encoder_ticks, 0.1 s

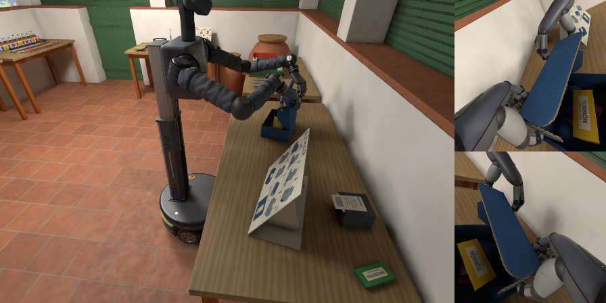R joints 71 27 -77 98 48 -60 47, 583 18 205, 5 16 -99, 87 48 12, 55, tips 14 11 124, 21 81 126, 4 82 125, -13 82 121, -27 84 109. L joints 54 36 -37 74 84 -75 -35, 629 205 205, -3 -16 -99, -55 83 -12, 55, tips 14 -12 124, 21 -81 125, 4 -81 125, -12 -82 122, -27 -84 109. Torso joints 749. Base. Camera 438 -1268 780, -12 81 -57, 99 15 0
2857,2352,1173,3163,2599,1370,2586,55,14,11,124,21,81,126,4,82,125,-13,82,121,-27,84,109,2667,2461,1627,2890,3006,1191,1648,55,14,-12,124,21,-81,125,4,-81,125,-12,-82,122,-27,-84,109,749,0,0,2048

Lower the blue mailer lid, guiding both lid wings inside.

2825,2362,1160,3226,2489,1367,2645,54,15,13,124,21,81,126,4,82,125,-13,83,121,-27,84,109,2595,2501,1659,2971,3017,1246,1633,54,15,-13,124,21,-81,126,4,-81,126,-12,-82,122,-27,-85,109,749,0,0,2048
